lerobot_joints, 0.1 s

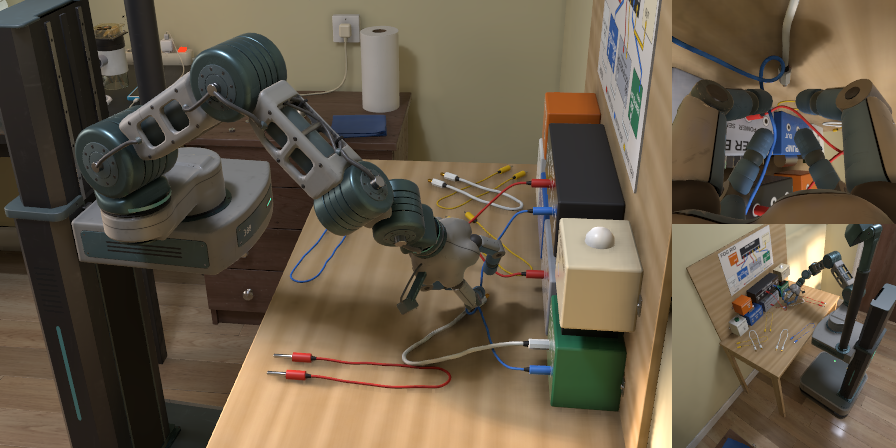R joints 90 -74 50 91 -48 21 -98, 562 -65 852, 32 63 -71, -40 77 50, 37, tips 0 -28 158, 28 0 157, 0 28 157, -28 0 158. Torso joints 561. Base. Camera 676 -1212 1551, -24 85 -47, 97 25 -5
{"j1.pos": 90.0, "j2.pos": -73.8, "j3.pos": 49.6, "j4.pos": 90.5, "j5.pos": -47.8, "j6.pos": 20.5, "j7.pos": -98.5, "grip.pos": 23, "thumb_x.pos": 0.0, "thumb_y.pos": -28.0, "thumb_z.pos": 157.7, "index_x.pos": 28.3, "index_y.pos": 0.0, "index_z.pos": 157.2, "middle_x.pos": 0.0, "middle_y.pos": 28.3, "middle_z.pos": 157.2, "ring_x.pos": -28.5, "ring_y.pos": 0.0, "ring_z.pos": 157.6, "t1.pos": 560.7, "forward.pos": 0.0, "left.pos": 0.0, "turn_left.pos": 0.0}

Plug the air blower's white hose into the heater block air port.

{"j1.pos": 89.9, "j2.pos": -73.9, "j3.pos": 50.0, "j4.pos": 90.6, "j5.pos": -47.7, "j6.pos": 20.0, "j7.pos": -98.7, "grip.pos": 23, "thumb_x.pos": 0.0, "thumb_y.pos": -27.8, "thumb_z.pos": 157.4, "index_x.pos": 27.9, "index_y.pos": 0.0, "index_z.pos": 157.4, "middle_x.pos": 0.0, "middle_y.pos": 27.9, "middle_z.pos": 157.4, "ring_x.pos": -28.1, "ring_y.pos": 0.0, "ring_z.pos": 157.3, "t1.pos": 560.6, "forward.pos": 0.0, "left.pos": 0.0, "turn_left.pos": 0.0}
